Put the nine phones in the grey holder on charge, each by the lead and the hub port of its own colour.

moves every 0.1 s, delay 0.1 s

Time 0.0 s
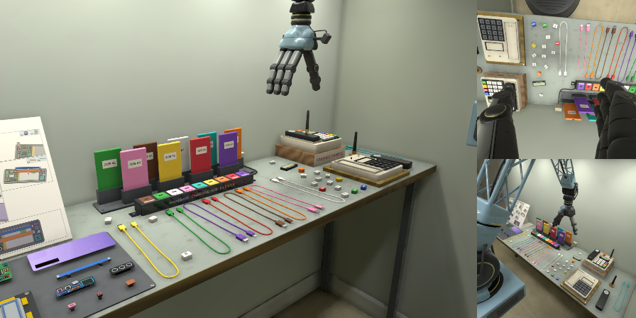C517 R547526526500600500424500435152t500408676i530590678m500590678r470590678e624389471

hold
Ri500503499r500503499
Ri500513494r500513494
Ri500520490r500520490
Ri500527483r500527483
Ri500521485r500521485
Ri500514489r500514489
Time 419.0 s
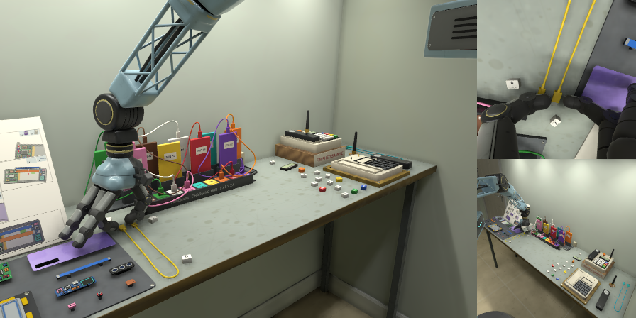C517 R432603440495600494440493420019t500478656i530625657m500521660r470623658e517460409

Rt500497503
Rt500496504
hold
Rt500498504m500498500
Rt500502503m500495500
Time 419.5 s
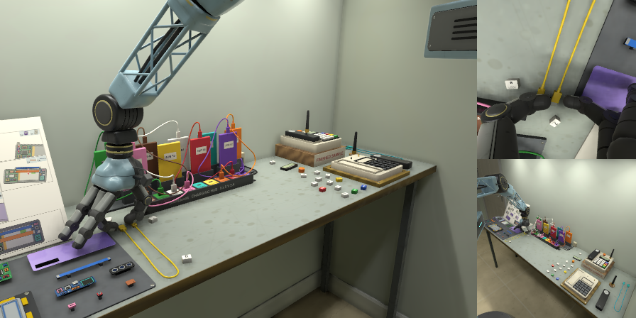C517 R432603440496600495440493420019t500479656i530625657m500521660r470623658e517460408

Rm500495500
Rt500502502m500495500
R501505499t500502502m500495500
hold
Rt500501502
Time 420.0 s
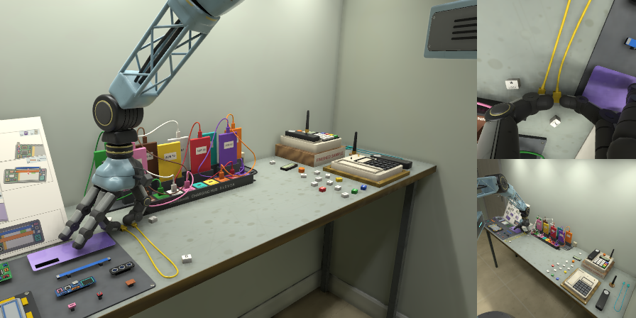C517 R432603440496600495440493420009t500483656i530625657m500515660r470623658e517460408

Rt500499501i500498501m500495498r500501499
Rt500502499i500493506m500490494r500497502
Rt500505497i500493506m500485491r500493505
Ri500492506r500492507
Rt500506498i500492506m500484492r500494504
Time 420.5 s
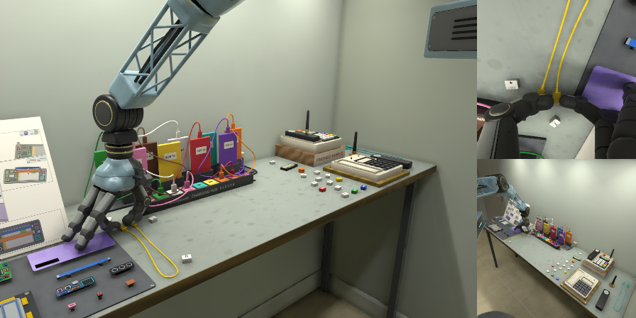C517 R432603440495600495440493420008t500483656i530620661m500515660r470617664e517460408

R502503500i500492506r500495503
R501501500i500492505r500494504
R501498501i500492505m500485491r500492505
R501494501t500507497i500492505r500492505
R501491501i500492505m500487492r500492505
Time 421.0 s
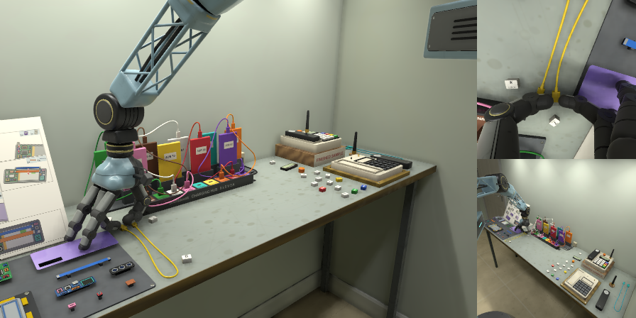C517 R432602440495600493441492420007t500482657i530610668m500513661r470609669e517459409

R500487500t500507496i500492505m500488492r500492504
R500484499t500506496i500492505m500489493r500494503
R500482500i500491504m500490494r500495502
R500483500i500494503r500495502
R501490500i500496502r500495502
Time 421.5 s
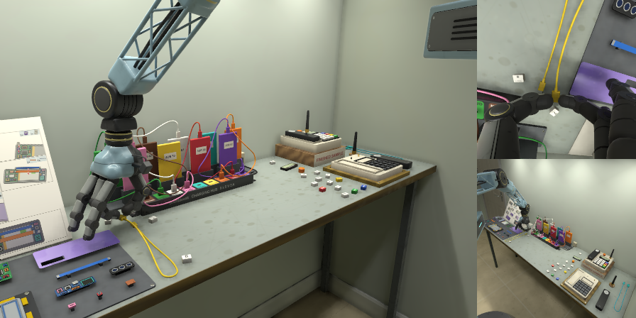C517 R431595440495600494440492420007t500482657i530597675m500513661r470599674e517453409

hold
hold
hold
R505485495
R509470488
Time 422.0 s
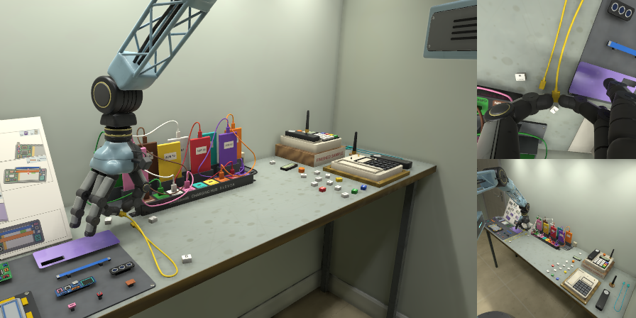C517 R432593440495600494440492420007t500482657i530595676m500513661r470595676e517451409

R514456481e503446484
R519452476e506441479
R521448473e510437478
R523447471e514438478
R522445472e517441479
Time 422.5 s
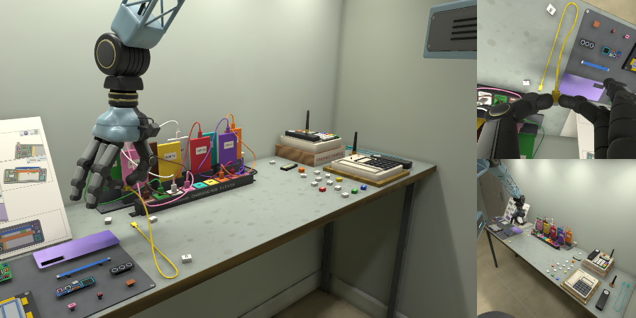C517 R440570429494600494441492420007t500482657i530595676m500513661r470595676e520423401

R520443475e519445480
R515440482e521449482
R510437488e522454485
R505435494e522460489
R501435499e522465492
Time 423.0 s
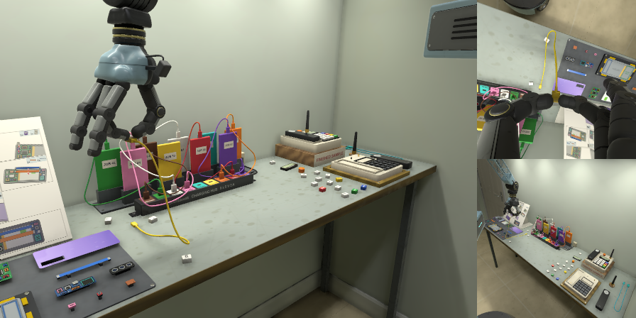C517 R448539419494600494441492420007t500482657i530595676m500513661r470595676e531394391

R498436503e520470494
R495435507e519474497
R493435510m500491495e517478499
R492436512500501500500e516481500
R492437513500502501500e516481500
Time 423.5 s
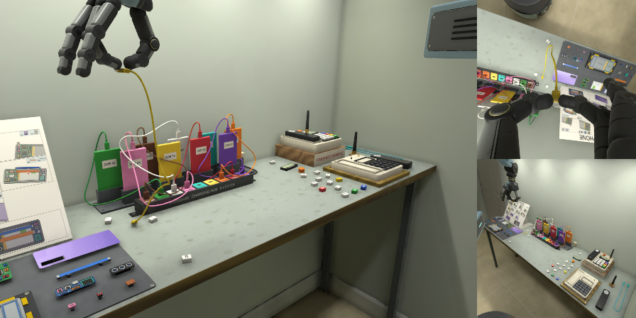C517 R446505422495600494440492420007t500482657i530595676m500513661r470595676e542378388

R493437512501503502500e517482500
R495436512501503502500e517482500
R498438513501504502500e518482500
R507444521501504503500e521480503
R519455530501504503500e525478506
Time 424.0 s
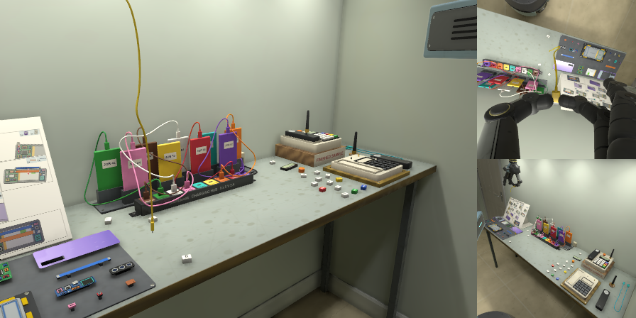C517 R443473428490599496436491424007t500482657i530595676m500513661r470595676e551368388

R532472540501504504500e528477510
R540489545501505504500e529478512
R543501548501505504500e527482514
R543504548501504504500e525484515
R543504548501504503500e523487515
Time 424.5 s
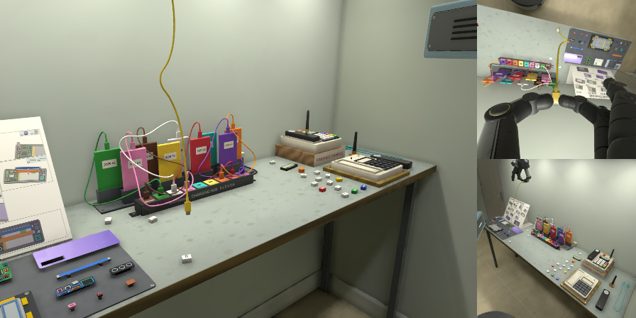C517 R459463448483599499431488428007t500482657i530595676m500513661r470595676e565357394

R543504549501504503500e521489516
R543505549501504503500e519492517
R542509547501504503500
R542519540501503502500
R540531531500503502500
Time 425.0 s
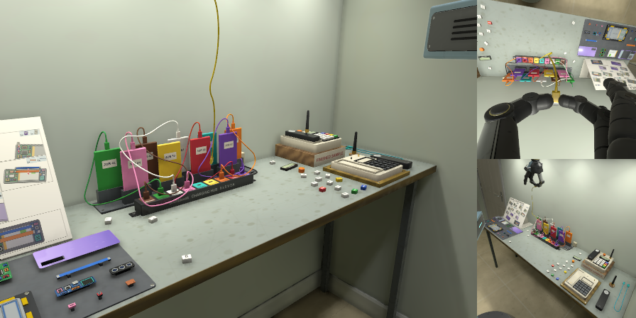C517 R481466474477597501428484433007t500482657i530595676m500513661r470595676e577351403

R533544514
R526553498e496505509
R522557484e492506504
R520557477
R523554473
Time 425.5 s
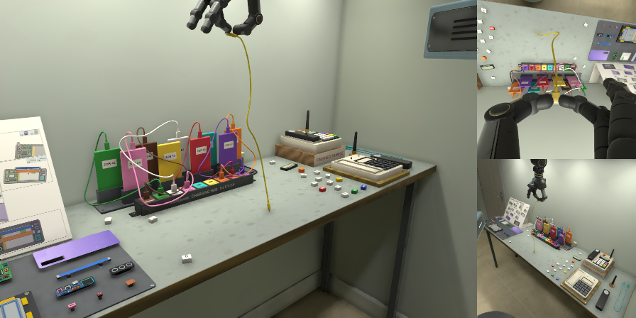C517 R498493478475597502426482435007t500482657i530595676m500513661r470595676e578353410

R526551471
R527548468t500507496m500492496
R527547466
R527548467
R525550470
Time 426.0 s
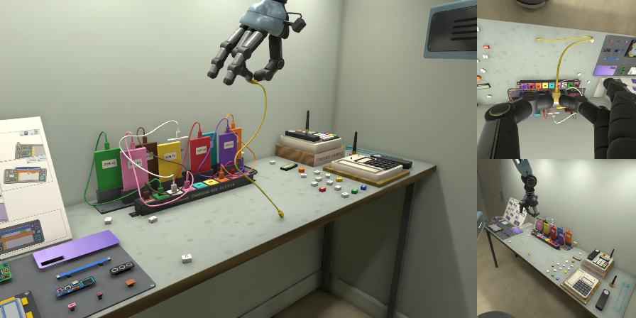C517 R510517463475597502426483435007t500483657i530595676m500514661r470595676e576355415

R520553475500500499500t500505496
R513555481m500492496
R504556490t500504497
R497556498
R488556508m500491495
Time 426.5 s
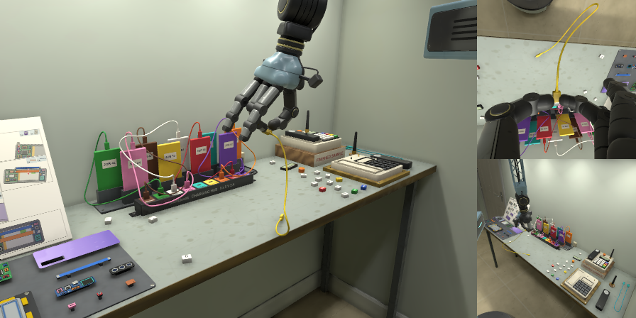C517 R518548452476597502426484435007t500484656i530595676m500514662r470595676e572368435

R479555516
R473551525
R469546531
R466537538
R464529543501500501500e475538502
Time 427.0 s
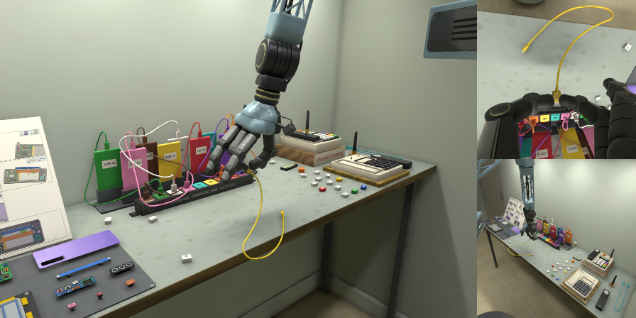C517 R508573461477597502426483435007t500484656i530595676m500514662r470595676e559395451

R462523546e473536495
R460521547e472537492
R461518545e475538493
R465516542e479538495
R475518531t500503499m500490494e486534499
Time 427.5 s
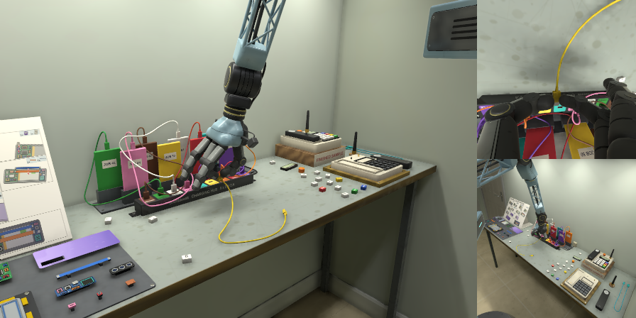C517 R488586484477597502426483435007t500484656i530595676m500514662r470595676e545415449

R485522518e492530504
R494518507t500504500m500488493e497520505
R497513503e493513496
Re488506486
R496506499m500491495r500493504
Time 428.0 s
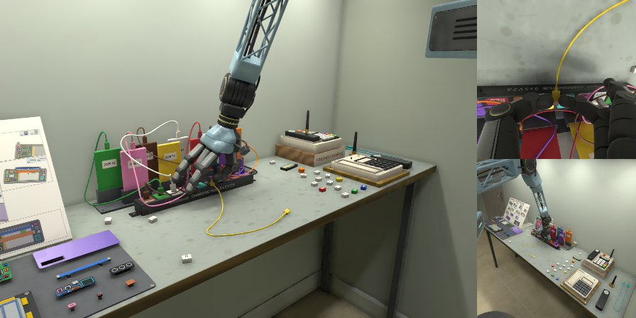C517 R481593493472596500429479433007t500483658i530595677m500513661r470603672e545426455

Rt500504498m500493496
Ri500502499m500494496r500495503
Rt500503498i500506497m500494497r500499501
Ri500509495m500495497r500503499
Rt500502499i500510495m500496498r500505497
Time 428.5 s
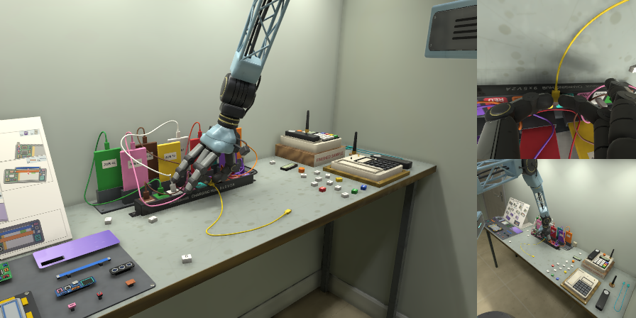C517 R481593493471596500429479433007t500482658i530597676m500513661r470602673e546426456

Rt500499499i500514492m500501498r500510494
Rt500495500i500516489m500507499r500511493
R496505498t500494500i500514489m500509499r500514491
Rt500494500i500512490r500514491
Rt500495500r500515489
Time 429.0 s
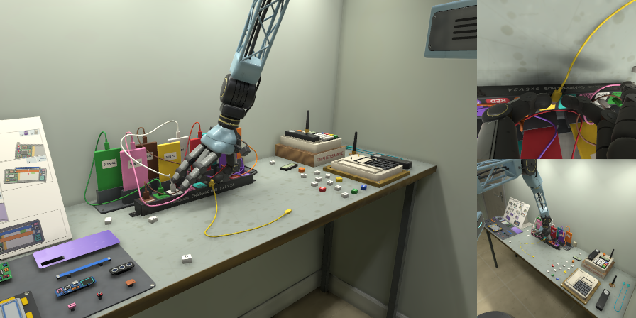C517 R482594493472596501428480433018t500478658i530619662m500520660r470607670e545427456

Rt500496500r500517487
Rr500517486
Rr500520484
R493501496r500522482
Rt500501500r500525478
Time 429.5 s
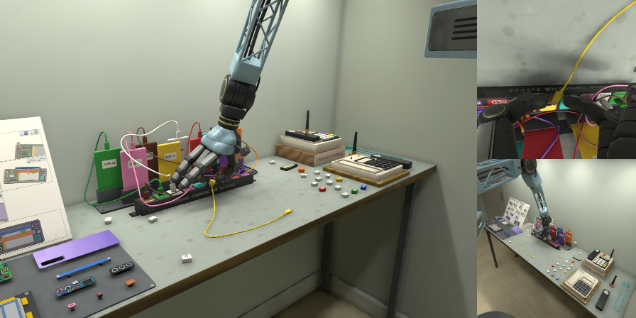C517 R482594494473596501428480434024t500474658i530624657m500522660r470610668e545427455

R493500495r500525478
R492497495t500502500r500525477
R492491494r500526475
R493484493503501499500
R496477492509502501500r500528472
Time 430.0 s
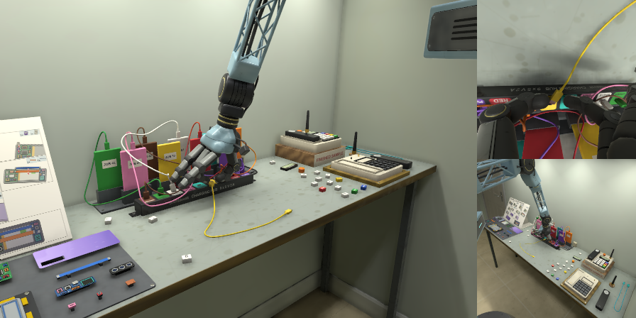C517 R482593493475597502427483434023t500476658i530624657m500522660r470613666e543426452

R500474490513502503500r500531467
R509481490513502502500r500504495
R509489492509502502500r500493508
R505495496505501501500r500490510
hold
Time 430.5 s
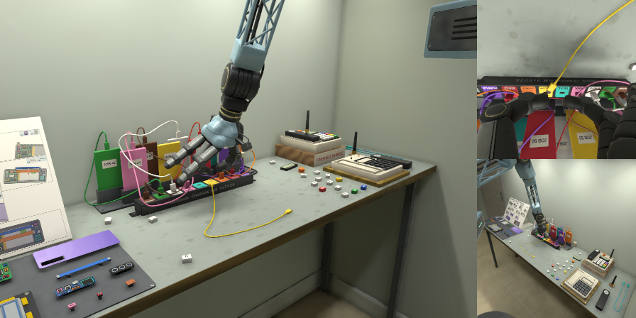C517 R483584489471594519426491434023t500476658i530624657m500522660r470634647e544414448

Rr500497503
R499500499r500503497
Rt500504505i500502498m500496502r500503497
Rr500503497
hold
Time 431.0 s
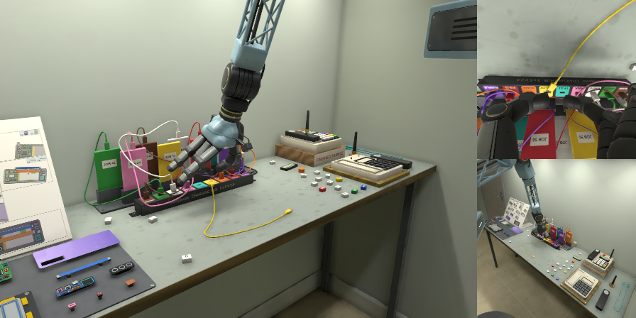C517 R483584489471593521425492434020t500477660i530625656m500520661r470622659e544414447

Rt500502502m500496501r500503497
Rt500501502i500500501m500496501
Rm500496501
Rt500500501m500498501r500503497
Rt500499501m500500502
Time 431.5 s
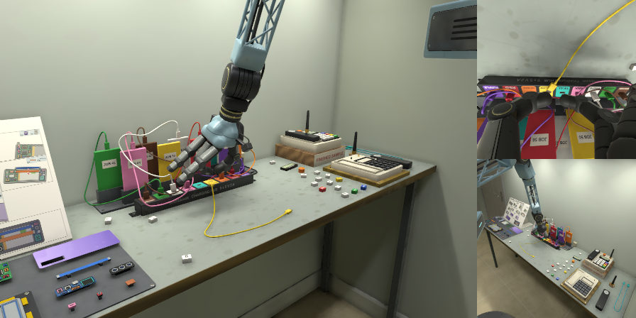C517 R483584489471593521425492434012t500480664i530626656m500515663r470622660e544414447

Rt500499501r500503497
Rm500501502
Rm500501502r500503497
Rm500502502r500503497
Rt500500501m500502502
R501501499501502500500m500502502r500503497
R502503497504506501500m500502502r500503497
R503506494508510503500m500502502r500503497e498506501
R503508493511513506500m500502502r500503497e504510511
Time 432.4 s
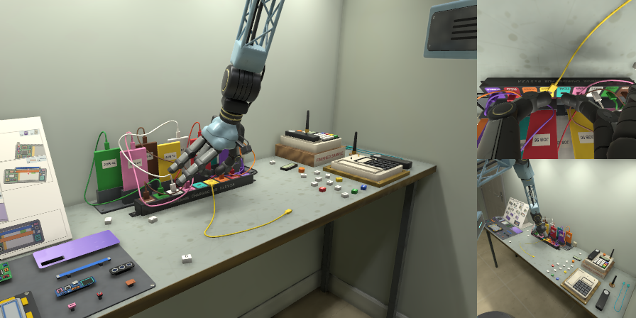C517 R483585488472592526422493438016t500479666i530626656m500519669r470619662e543414446

R505508495512515510500m500502502r500503497e506516517
R504508494512515514500m500502502r500503497e505521518
R503508493511513518500t500499501m500502502r500503497e508527523
R503510493508510521500t500498502m500502502r500503497
R502510496506508522500t500497503m500502502r500503497
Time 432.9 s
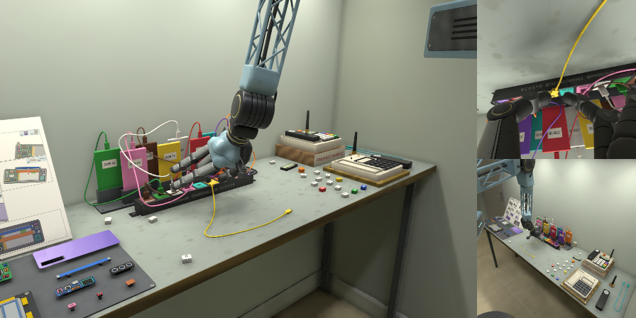C517 R485589486462577551411484458020t500478667i530626656m500522672r470615665e545423453

R501510499504506522500t500496504m500502502r500504497
R499510499502503517500t500495504m500502502r500504497
R497510502501501510500t500494504m500502502
R496508504t500494504m500503502r500503497
R498505502500499501500m500503502r500503497
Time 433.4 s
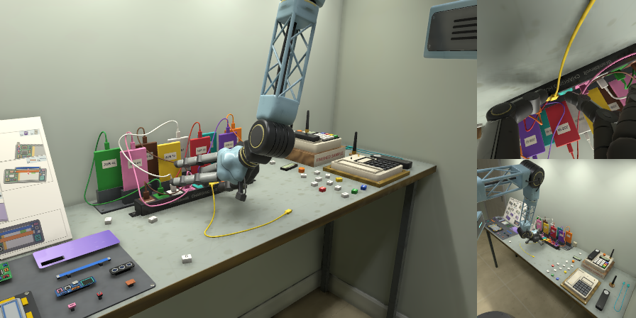C517 R484593486448563557415462464030t500472673i530626656m500525675r470617663e551439465

Rm500503502r500503497
Rm500503502r500507494
Rr500507494
hold
Rm500501500
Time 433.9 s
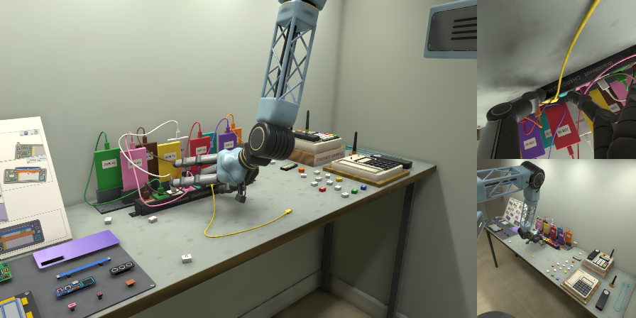C517 R484594486447562557415461463039t500467676i530626656m500530678r470624657e551441466

Rt500505502m500496501
Rt500506502
Rt500507501m500496501
Rt500509500m500496501
Rt500510499m500495500
Rt500510499m500494500
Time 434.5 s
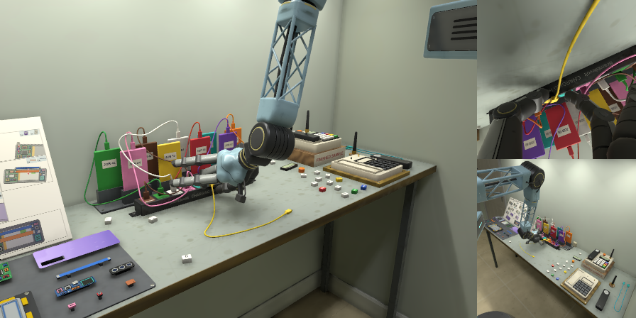C517 R484594486447562557416461463028t500475677i530626656m500526679r470626656e551441466

Rt500510498m500494499
Rt500509498m500494499
Rm500494499
Rm500494499
Rm500494499
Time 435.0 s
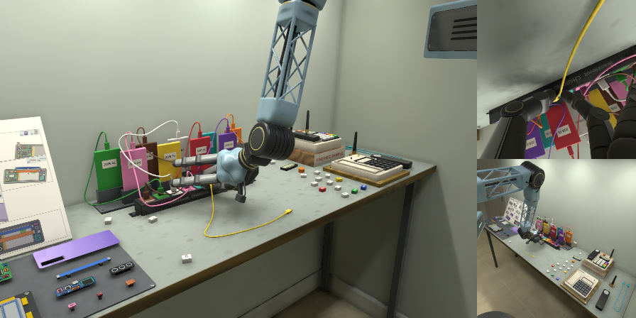C517 R484594486447562557416461463006t500488675i530626656m500517678r470626656e551441466

Rm500494499
Rm500494499
hold
Rt500502500
R501499499500499499500t500504499
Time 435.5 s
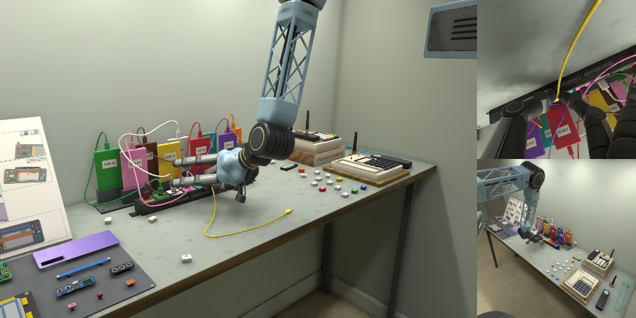C517 R484594486447562557416461463001t500488675i530626656m500512678r470626656e551441466

R506496493498497493500t500505498
R509493489496494486500t500506498e498470491
R508492490492493482500m500495498e501466492
R505494495489493482500t500507497
R503495498488493482500
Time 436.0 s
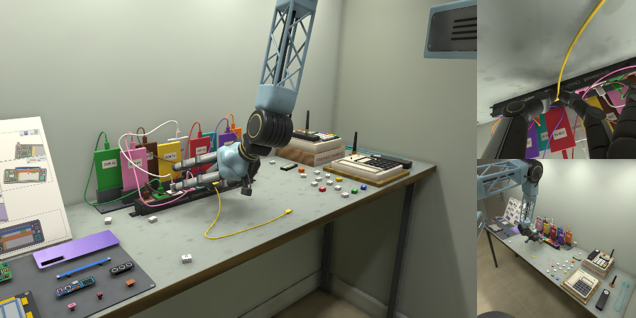C517 R486593483452571552413471459001t500489676i530626656m500513678r470626656e551431463

R503495497487493482500m500492497
R501495497488494483500m500491496
R499496500489495486500t500506496
R497497501489495489500
R497497502490495490500
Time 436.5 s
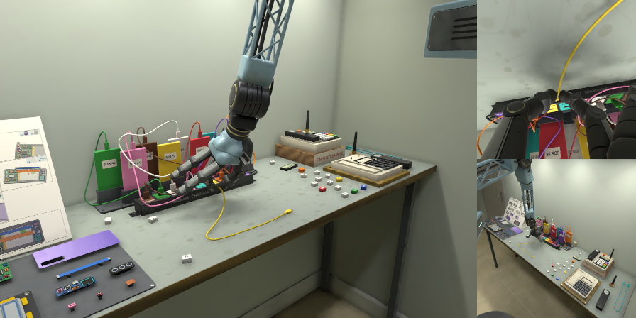C517 R488591481471591531413489452001t500489675i530626656m500513678r470626656e542418447

R498497502490495489500e467507447
R497497501491495489500t500507498
R498498502491495489500e482515474
R497500504489494488500e490521494
R496500506485493486500t500507499e497527511
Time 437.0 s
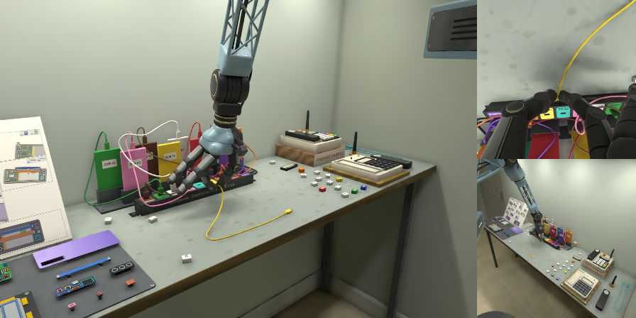C517 R487590481487598512416496445001t500489675i530626656m500513678r470626656e529421427

R495501507483492485500e502535524
R494501509485493487500e506535528
R495501509490497491500t500505498m500491497e506529523
R495499507499500499500t500503498e505506511
R495498506510500509500t500501497e502480496
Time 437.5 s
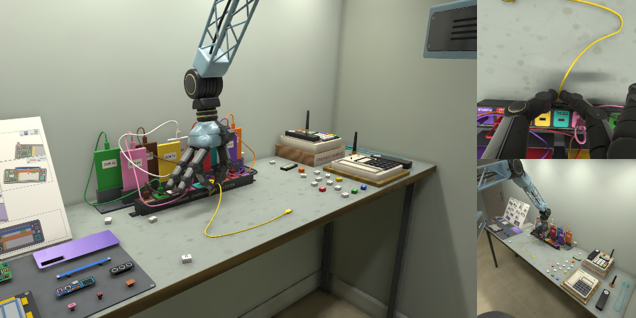C517 R485590484511599487423500436001t500490676i530626656m500514679r470626656e530436436

R496495505516500514500t500500497
R498495503519500516500t500500497m500492497
R498496503519500516500t500502497m500491497
R499497503519500515500t500505497m500491496
R500497502519500515500t500506499
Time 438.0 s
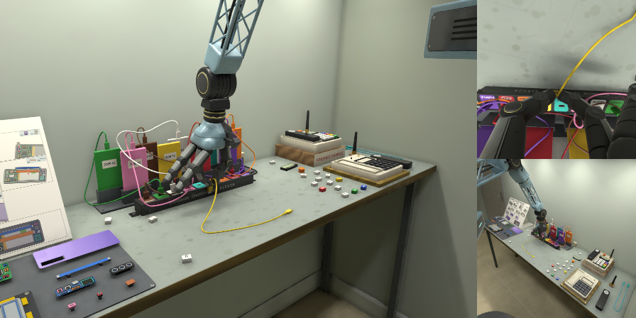C517 R482589487493599508423500436001t500486674i530626656m500511678r470626656e531423433

R500499501519500515500t500507500m500491496
R500499501518500514500
R501500500516500513500t500507500m500491496
R501498498510500508500t500507500m500491497
R501496499t500507499m500491496
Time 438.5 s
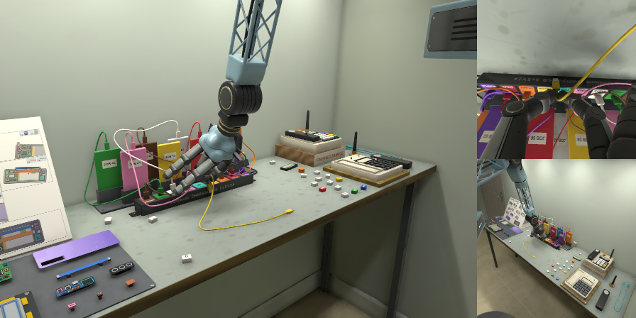C517 R481588489467585540423500436000t500488676i530626656m500512678r470626656e534420435

R502489498499499499500m500491496
R505485495495499496500t500505497m500493497
R506483495492500494500t500504496m500493497
R505486495491500493500t500500497m500491497
R502491496493500495500t500499497m500491497
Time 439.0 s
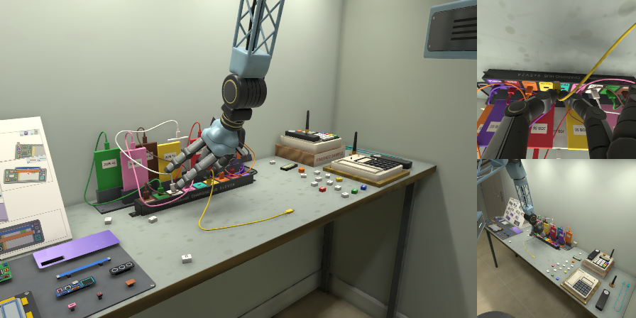C517 R483583487469587538423500436001t500490676i530626656m500514679r470626656e535414434

Rt500501498m500493497
Rt500502499m500496498
R500500500500500499500t500503500m500497499
Rm500497499
Rm500497499
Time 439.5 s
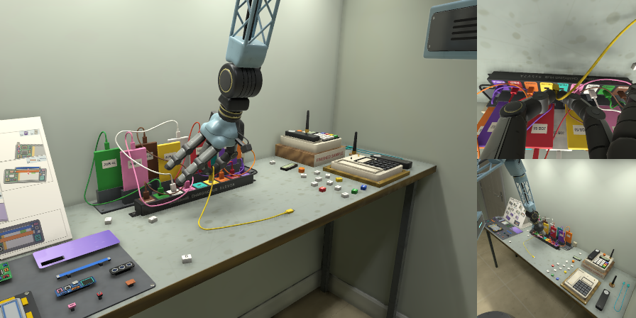C517 R484581486473591532423500436001t500487675i530626656m500511678r470626656e536411432

hold
R501500500
hold
R502498499
R508487495
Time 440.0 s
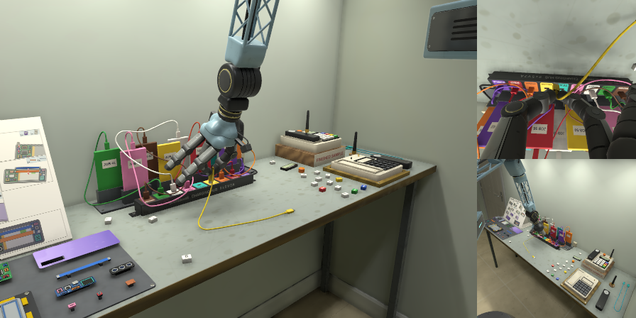C517 R484581486473591532423500436001t500487675i530626656m500512678r470626656e535411431

R516474491
R524461486499500500500
R529454483498501499500
R531447483497501498500
R532442482497500497500
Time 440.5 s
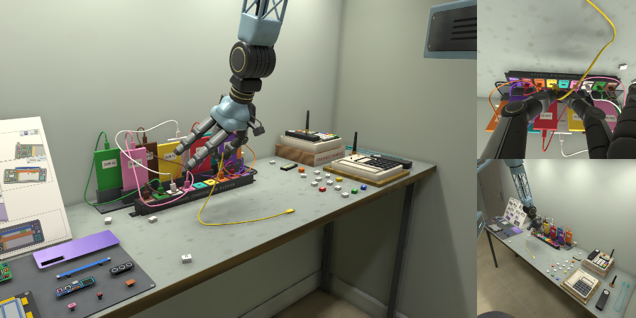C517 R493566481473591532423500436001t500487675i530626656m500512678r470626656e543395429

R530439483496500496500
R527439483495500495500
R523436485494500495500
R521433486494500495500e532454454
R521429487494501494500e532458450
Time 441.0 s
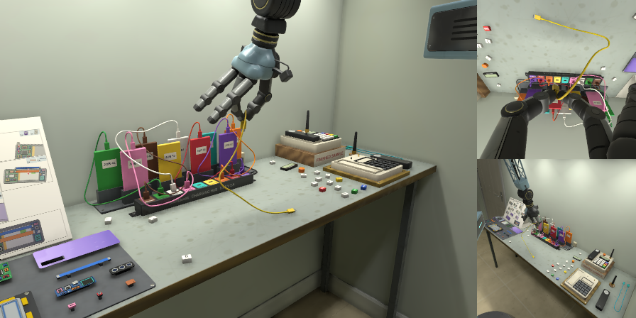C517 R507535472478594525424500435001t500487675i530626656m500512678r470626656e560367415

R517428486493501494500e534463453
R517428487493501494500e538467461
R517429487493500494500e541471467
R520430484493500493500
R523433479493500493500
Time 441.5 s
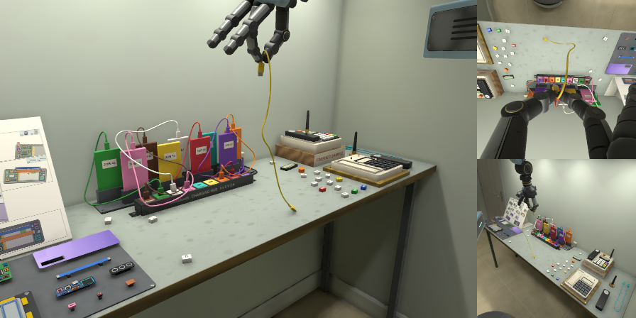C517 R516502466486598516423499436001t500487675i530626656m500512678r470626656e581347394

R527443473494501494500
R531457468495501495500
R535473461495500495500
R540492453495500495500
R541514451496500496500
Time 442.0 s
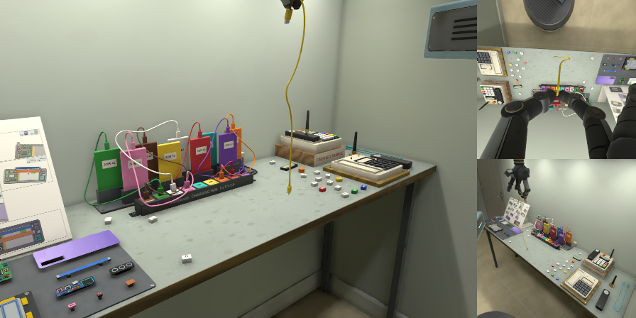C517 R532472450495600505423500436001t500487675i530626656m500512678r470626656e608336385

R536538457497500497500
R525551469497500497500
R509552487
R499547499
R495544506
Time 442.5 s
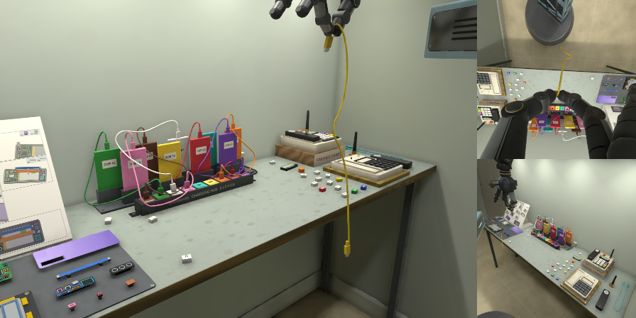C517 R547490431500600501423500436001t500487675i530626656m500512678r470626655e610335384

R487542514500498501500
R478541523501497502500
R469540532501496503500
R463538540501495503500
R459537545502494504500
